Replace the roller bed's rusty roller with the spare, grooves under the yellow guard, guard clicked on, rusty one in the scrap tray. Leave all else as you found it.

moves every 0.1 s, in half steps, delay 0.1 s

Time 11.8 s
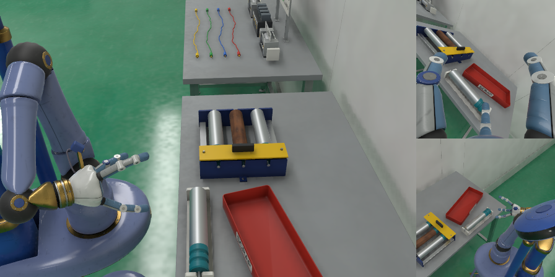C537 R458659428585513551553494415142t500418647i571541647m429541647e399606464

hold
B501504497
B504513490
B508525481
B512537473
B515546466
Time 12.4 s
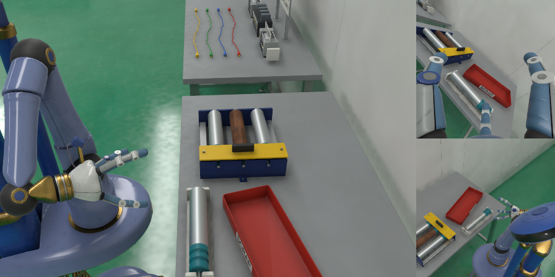C537 R457659435587513547548494413142t500418647i571541647m429541647e399606474

B517552461
B518555458
B518555458
B517552461
B515545466
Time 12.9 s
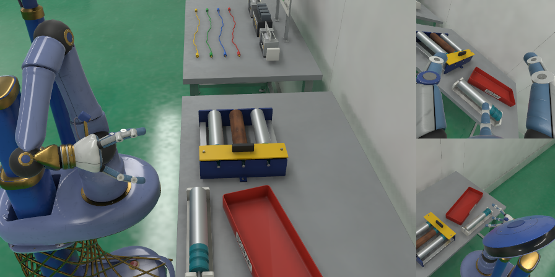C537 R455659457593513534535494406142t500418647i571541647m429541647e403606503

B512536473
B508525482
hold
hold
hold
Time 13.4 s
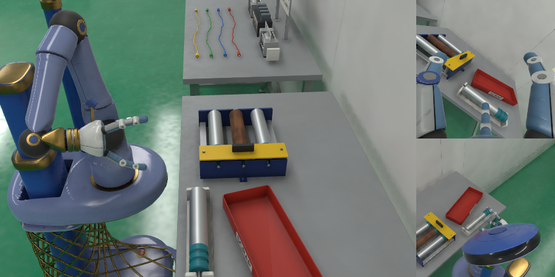C537 R455659465595513528529494405142t500418647i571541647m429541647e406606514

hold
hold
hold
hold
hold
R507500499491494506500t500505500i496498500m504498500
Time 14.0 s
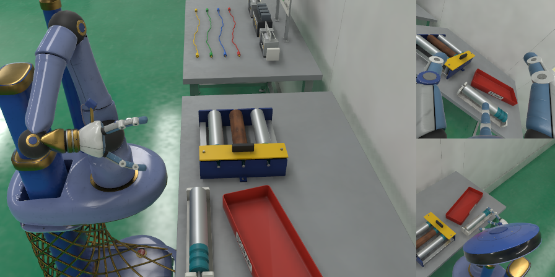C537 R455659465595513529530494405142t500418647i571541647m429541647e406606514

R516500496480490511500t500510500i491495500m509495500
R526500492467484515500t500512500i490494500m510494500
R531500492457480517500t500510500i491495500m509495500
R538502490452476514500t500507500i491495500m509495500
R540502492448474509500t500505500i491495500m509495500
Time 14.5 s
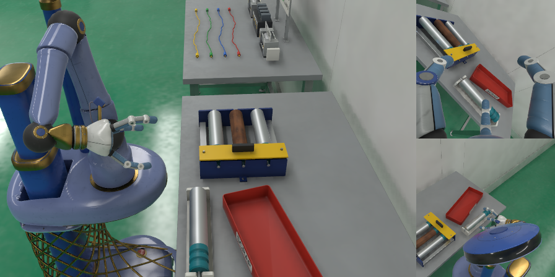C537 R461660464588532535544474414121t500432647i559534647m441534647e405607516

R543504492446474505500t500505500i491495500m509495500
R544504493445474498500t500506500i491495500m509495500
R544504493445472492500t500507500i491494500m509494500
R547506493446470488500t500508500i491494500m509494500
R550508496451470484500t500508500i490494500m510494500
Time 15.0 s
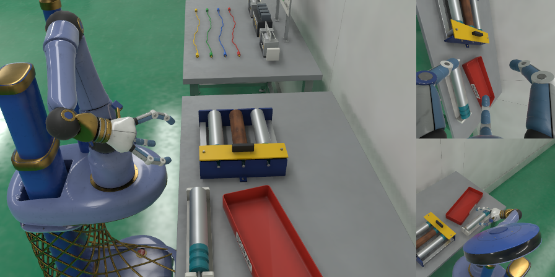C537 R472661462579549536561438451095t500441647i546527647m454527647e404607514

R554510498452470480500t500508500i490495500m510495500
R558510499452468480500t500508500i490494500m510494500
R564512502452466480500t500508500i489494500m511494500
R573514509452466485500t500510500i489494500m511494500
R580514516451468490500t500512500i490494500m510494500
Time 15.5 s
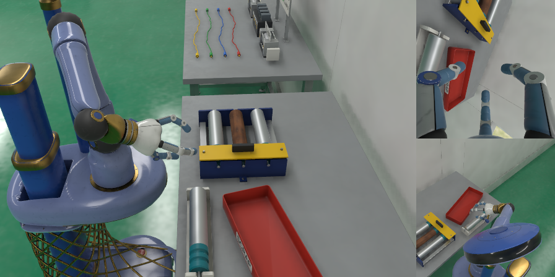C537 R488664462577552537555416502065t500453647i532518647m468518647e409606508

R585514526449468491500t500512500i495497500m505497500
R589516536451466490500t500513499i496498499m504498499
R594520550452464488500t500504499i494497498m506497498
R598522563453464487500t500512496i482490492m518490492
R595524577456462487500t500504500i500500501m500500501
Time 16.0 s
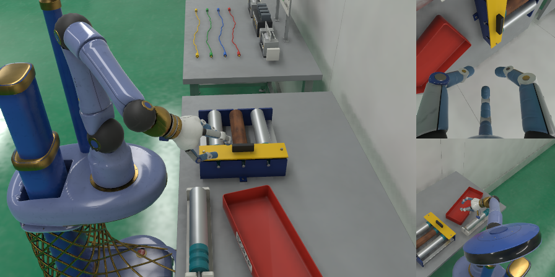C537 R511669472571561536537425554040t500468646i522513646m478513646e415605505

R588526590458460491500t500508499i494496498m506496498
R568530595460460500500t500499502i509505504m491505504
R549534598460460508500
R526538595459460515500
R510536588459460518500
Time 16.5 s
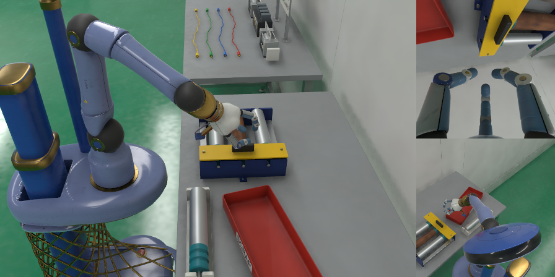C537 R529678496558574535508452587035t500473646i521512646m479512646e423605505

R499532576462466518500
R494530565466472517500
R492522547473480512500
R493514530482488510500
R496508513491494506500
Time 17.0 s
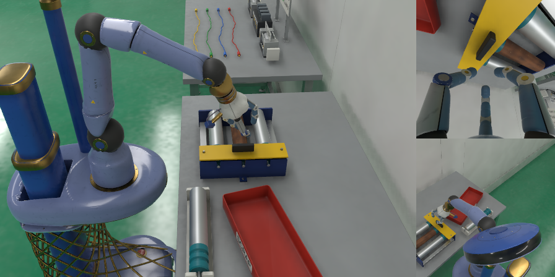C537 R527686512539590522489481597038t500473647i523513647m477513647e427605506

R499502504
R500500500
hold
hold
R494514491500502500500
R493530484500504500500
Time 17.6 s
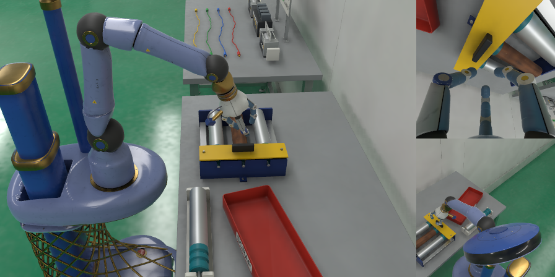C537 R527687513537591521488483598038t500473647i523513647m477513647e427605506

R493540484500504500500
R494542489
R496540493500502500500
R497538497
R499530499
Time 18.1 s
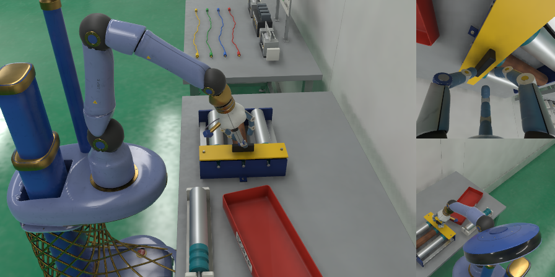C537 R525697510537591520490482598038t500473647i523513647m477513647e430606506

R500522497
hold
R500504500
hold
hold
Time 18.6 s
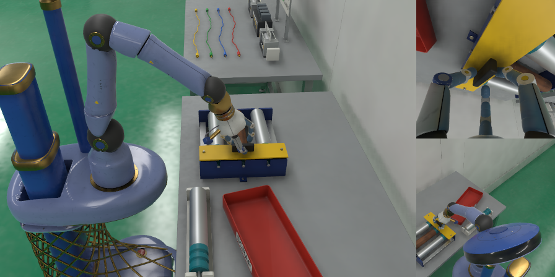C537 R525701510537591520490482598038t500473647i523513647m477513647e431606505

Rt500510500i492495500m508495500
Rt500515500i491495501m509495501
Rt500516499
Rt500518497i490494500m510494500
Rt500519495i489494499m511494499
Rt500521493i490493499m510493499
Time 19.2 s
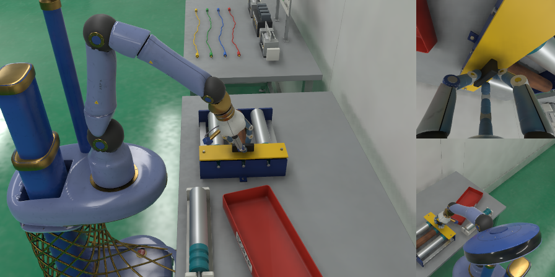C537 R525701509537591520491483598018t500484649i514509649m485510649e431606505

Rt500523490i489490496m511490496
Ri489489495m510489495
Ri490489495
Ri491489495m508489495
Ri492489495m508489496
hold
R501500507
R501492507
R501480507
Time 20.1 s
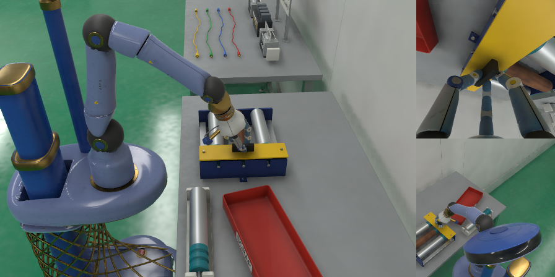C537 R525701509537591520491483598014t500485650i511510651m489510651e431606505

R500470506
R501462504
R503452500
R510444496
R527452488
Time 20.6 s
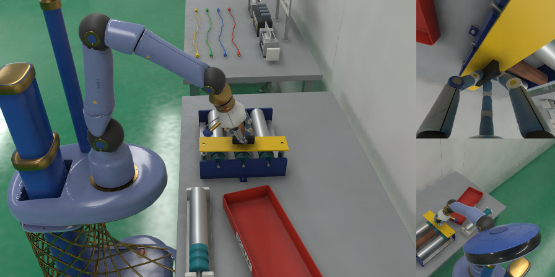C537 R526691510537591520490483598014t500487649i511511651m489511651e427605506

R551470478
R582490467
R602502459
R616508453
R621508452
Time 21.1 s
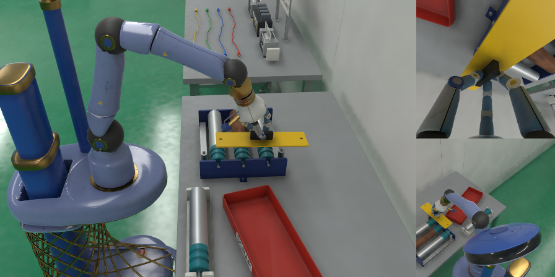C537 R545686503536591520490482598014t500487649i511511651m489511651e448610502

R624508452e612556463
R625510450
R622520450
R616532456
R597560461
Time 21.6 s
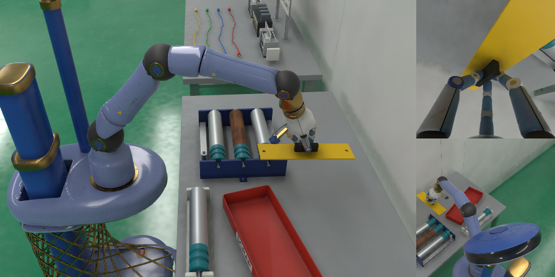C537 R577690490536591520490482598014t500487649i511511651m489511651e479631493

R572586471
R544604482
R521608493
R506592497
R500568500
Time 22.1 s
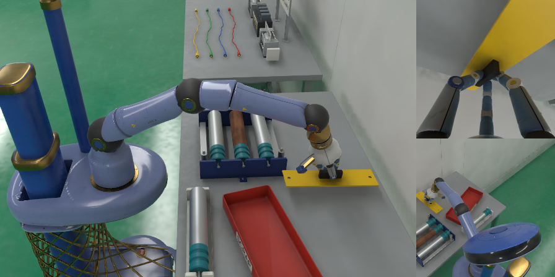C537 R591714485537591520490482598014t500487649i511511651m489511651e490647489

R499544501499500499500
R499528501
hold
hold
hold
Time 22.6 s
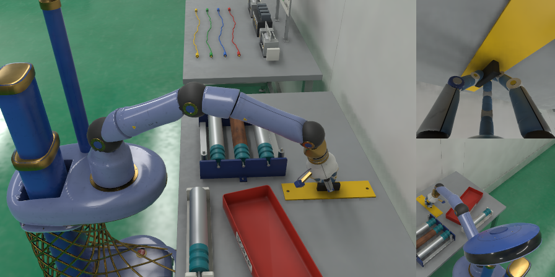C537 R591722485538590520490483598014t500487649i511512651m489511651e490647489

R500504500t500510496i496494498m504494498
R500500500t500499500i500499500m500499500
Ri501500500m499500500
R500498500t500498500i502500500m498500500
Rt500499499i502501499m498501499
R500492500t500498499i503501499m497501499
R500472500t500495498i506500497m493501497
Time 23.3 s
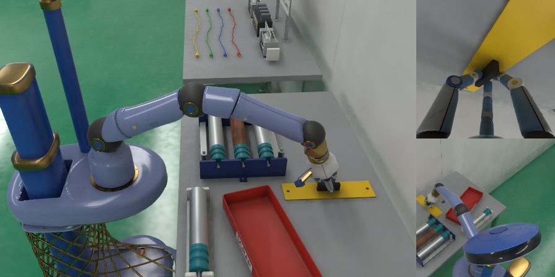C537 R591721485537591520490483598019t500484649i513513650m487513651e490647489

R499448501t500491498i508500497m491501497
R494422503501502501500t500488498i511502497m490502497
R491404508503506500500t500486499i513504499m488504498
R479408521504516499500t500484499i514507499m487506498
R461426535507526499500t500483500i515508500m485508500
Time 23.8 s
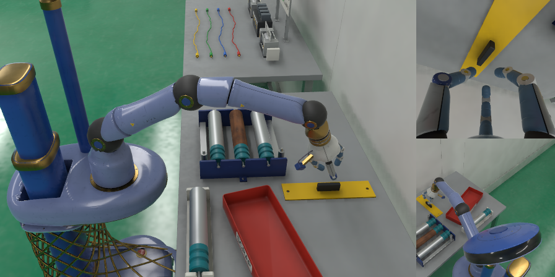C537 R589701487539590519496481598048t500467647i527516647m473516647e485639491

R444454552513538499500t500483500i516509500m484509500e432414547
R432478562514546497500t500487500i513507500m487507500
R422490569513554499500t500493500
R417494573510556504500
R417498576508558509500
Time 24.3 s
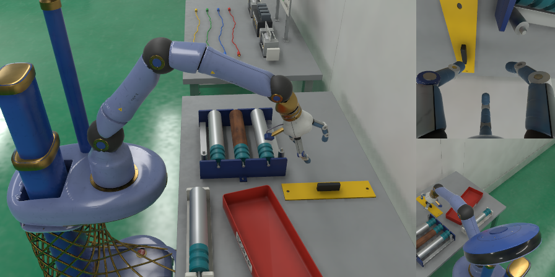C537 R571695503547588510537470588084t500449647i543525647m457525647e464618506

R420502576507558510500
R420504576508558514500
R421506574508556517500
R424508571510554521500
R426508570513554521500
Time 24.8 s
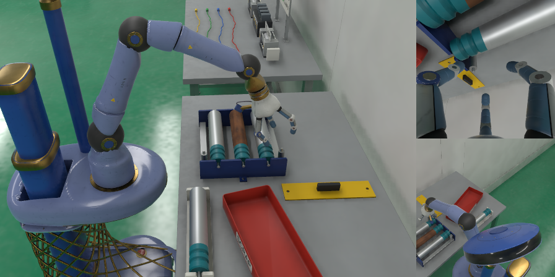C537 R549696521537593496578471555085t500449647i544525647m456525647e449611518

R430510569514554523500
R431510564517552523500
R440510556518546521500
R449510548517538517500
R464508535513526513500
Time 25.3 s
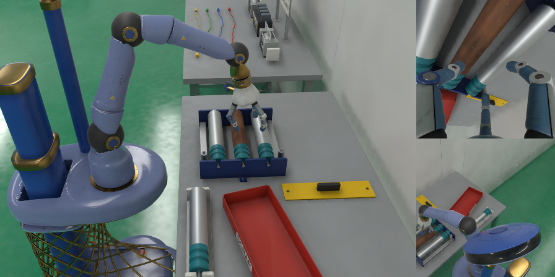C537 R531699537519598498598481512085t500449647i544525647m456525647e445610522

R476504524510518510500
R487502510
hold
hold
hold
R500500500
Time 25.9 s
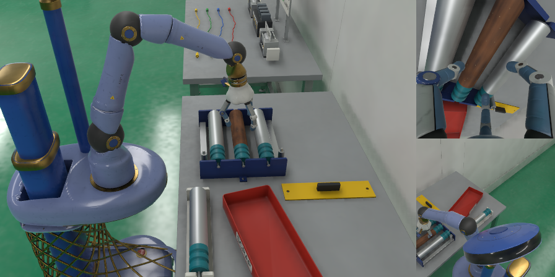C537 R528700540514599501599486503085t500449647i544525647m456525647e445610522

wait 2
R500516497
R500532494500502503500
R500540494
R499540499500500500500
R497540500
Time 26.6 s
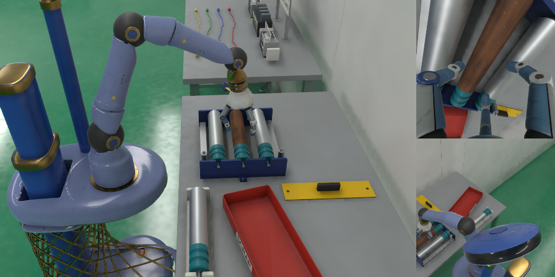C537 R528706539513599501599487502085t500449647i544525647m456525647e447612523

R499538499
R497530497
R496522499
R497512500
hold
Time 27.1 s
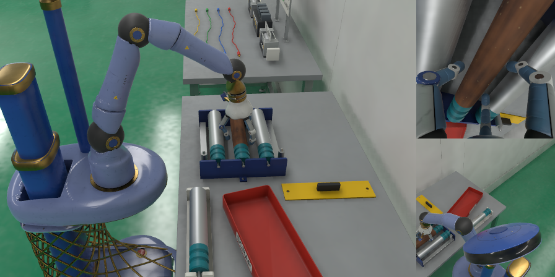C537 R527715539514599501599486502085t500449647i544525647m456525647e450613525

hold
Rt500511500i491494500m509494500
Rt500522500i487492501m513492501
Rt500521500i487492501m513492501
Rt500520499i487493500m513493500
Rt500522498i487491500m512491500
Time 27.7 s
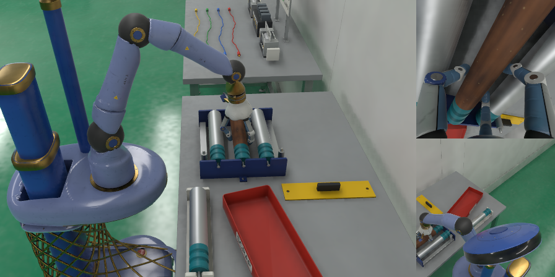C537 R527715539513599501599486503064t500461649i534521648m466522648e449613525

Rt500523497i488489499m512489499
Rt500522496i493489499m507489499
Ri496489499m504489499
Ri498490499m502489499
Ri500490499m501489499
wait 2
R503478500
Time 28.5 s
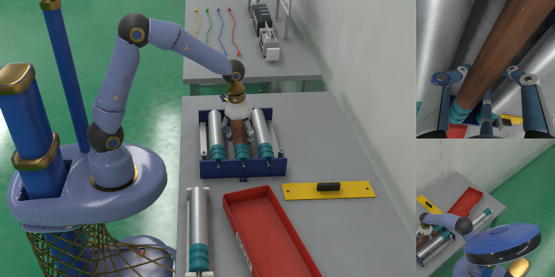C537 R526714539513599501599487503059t500462651i530521650m470522649e449613525

R504452499
R504424496
R504412490500500497500
R502422470500498492500
R503442446500496486500
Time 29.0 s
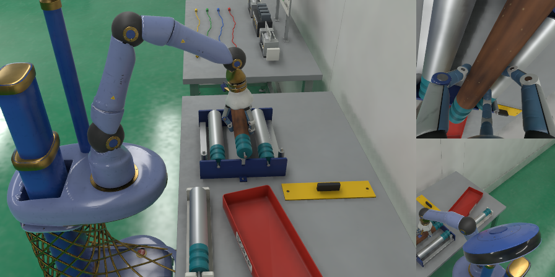C537 R527699537515599501599485503059t500462651i530522650m470522649e442609520

R505466417502494482500
R508484394500494477500
R510494381500494477500
R510498376500492480500
R511502374500492483500
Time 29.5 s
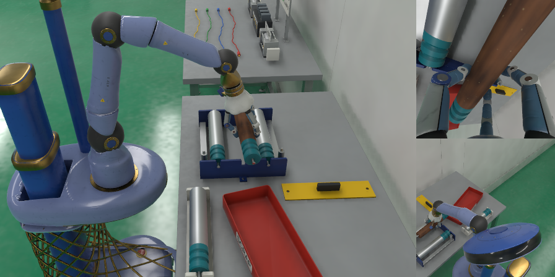C537 R530693512533594503594467508059t500462651i530522650m470522650e433606509

R510502376500492486500
R510504376500492489500
R511508374500492492500
R511510374499492496500
R511512377499492499500e567520485
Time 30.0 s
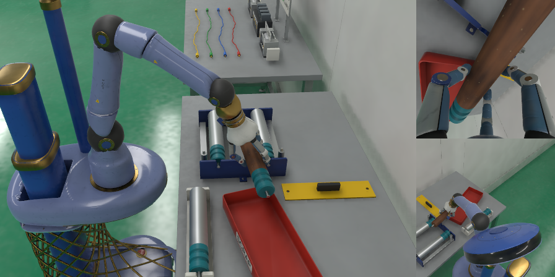C537 R534695480542590508589457514059t500462651i530522650m470522650e441608505

R511514377497492500500
R513516378497492503500
R511518377497494506500
R511518383499494507500
R510518395497494508500
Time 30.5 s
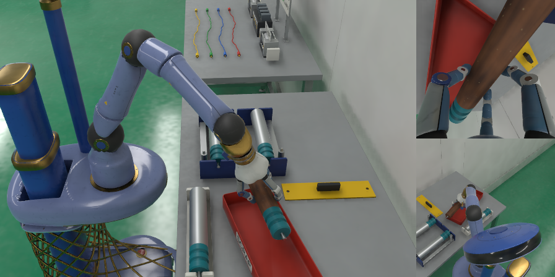C537 R538700447539592510589460521059t500462651i530522650m470522650e462618494

R508516411497494508500
R506510435497496506500
R503506458497498503500
R502502482
hold
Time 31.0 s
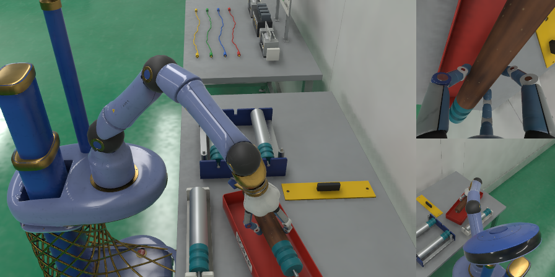C537 R540704429533594510590466526059t500462651i530522650m470522650e470626484

R500496500
hold
hold
hold
R503516503
R506536503
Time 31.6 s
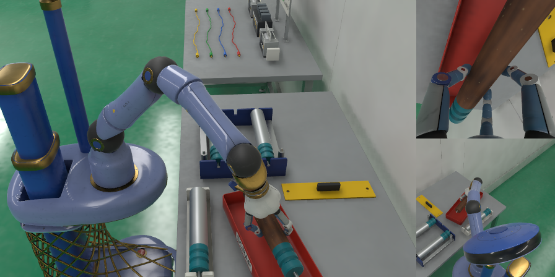C537 R540705429533594510590465526059t500462651i530522650m470522650e471627484

R506546503
R501546501500502500500e518514502
R499544501e517514500
R500540500
R499530501
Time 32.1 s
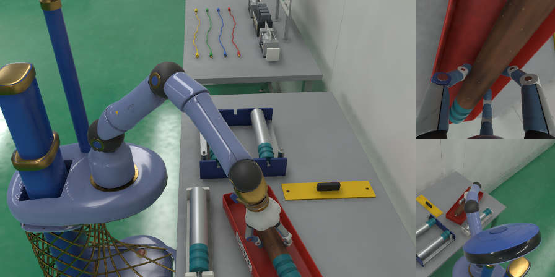C537 R541718429533594510590465525059t500462651i530522650m470522650e475630484

R497520500
hold
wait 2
R500502500t500516496i499492499m501491499
R503502500t500505499i500497500m500497500
Rt500499500i501500500m499500500
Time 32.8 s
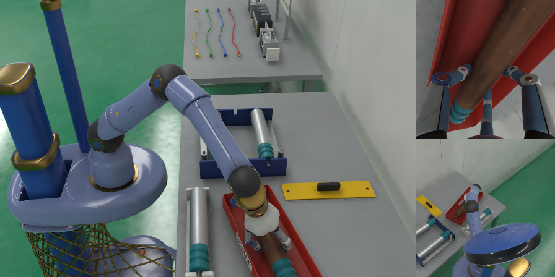C537 R541720429534594509590465525059t500463651i530523649m470523649e475631483

R504500501t500498500i501500500
R504500501t500498500i502501500m497500500
R504498501t500498500i503501500m497501500
R503496500t500496498i505501499m495501499
R503490500t500495497i507500498m492501498
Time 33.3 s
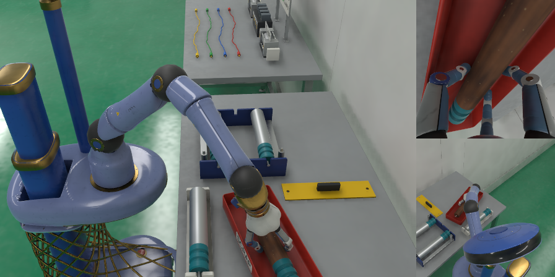C537 R542720430533594509591465525065t500459651i532524650m468524649e475631483

R500472500t500494497i509501498m490501498
R500450500t500491498i511503498m488503498
R497424500m492502499
R491408503t500496499i504501499m497501499
R473414507501502496500
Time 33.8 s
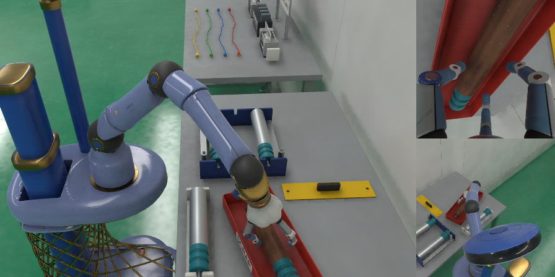C537 R542708429534594509590465525087t500449647i544526647m455526647e471627485

R452430508503506492500m501499500
R423456513504510487500t500501500
R401478519504512484500
R384496521504512482500
R377504523504514479500
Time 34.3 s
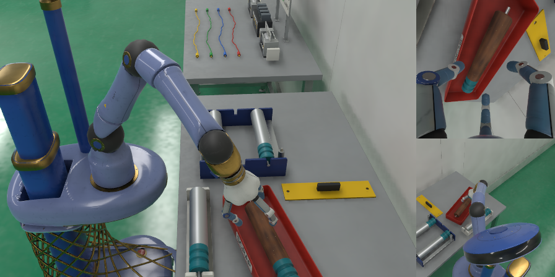C537 R524695433545589508588455517086t500449647i544526647m456526647e449612491

R377512523504514479500
R380516523503514480500
R392518519503512483500
R409516516503510486500
R433514512502508490500
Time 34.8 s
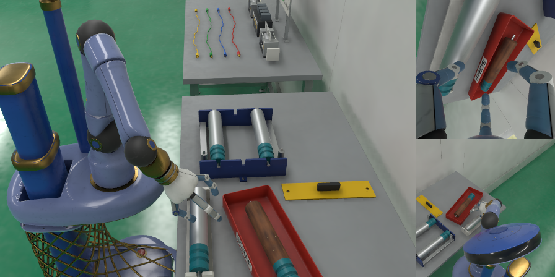C537 R494698438562578504578438505086t500449647i544526647m456526647e424606498

R456510507500504494500
R477506503
hold
R500500500501500501500
R501500499
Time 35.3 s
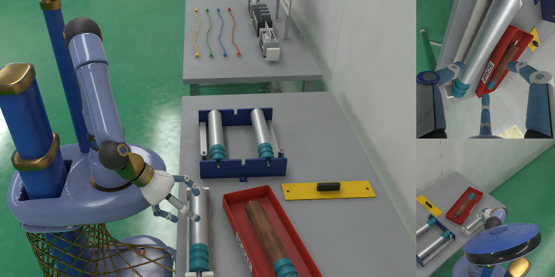C537 R486700439565576502576435503086t500449647i544526647m456526647e421605499

hold
hold
hold
R504518499500502500500
R510538499
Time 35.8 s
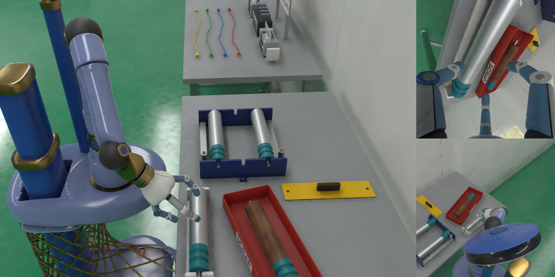C537 R486701439565576502576435502086t500449647i544526647m456526647e422606498

R514546500499502499500
R516546502499502499500
R520542500
R525538500e551510481
R523530500
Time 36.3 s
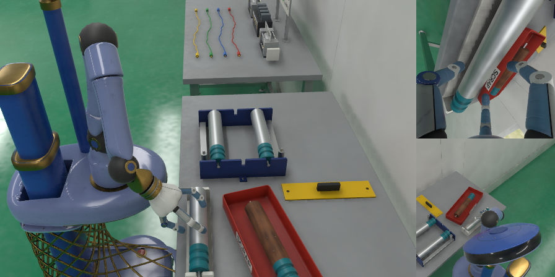C537 R491713439566575501575434501086t500449647i544526647m456526647e434608493

R517524500
R508514500
hold
hold
hold
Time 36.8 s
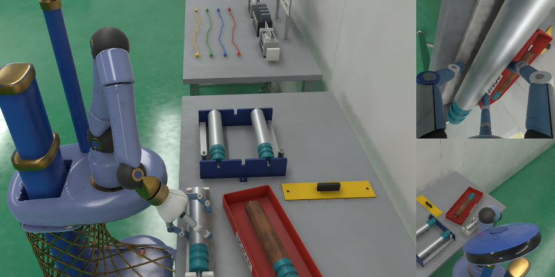C537 R494716439566575501575434501086t500449647i544526647m456526647e439609491

hold
Rt500521500i485491500m515491500
Rt500521501i486492501m514492501
Rt500521500i487492501m514492501
Rt500522498i487492500m513491500
Rt500524496i488489499m513488498
